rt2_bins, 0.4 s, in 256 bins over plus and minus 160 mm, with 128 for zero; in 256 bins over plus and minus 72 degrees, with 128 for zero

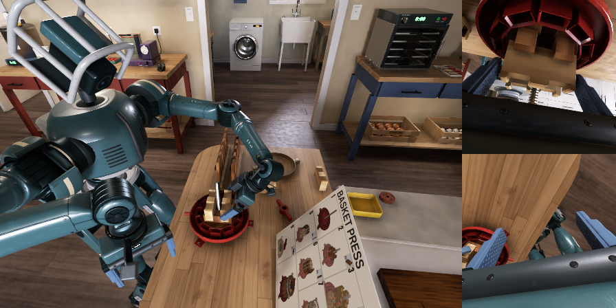R 385 -272 1004, 1 1 -100, -57 -82 -1, 106. L 440 38 892, -62 -18 -76, 27 -96 0, 106. Base. Camera 665 -440 1504, -31 73 -61, 93 38 -2

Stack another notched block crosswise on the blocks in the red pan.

0 128 128 128 128 128 128 10 129 128 143 128 128 128 8 128 128 128
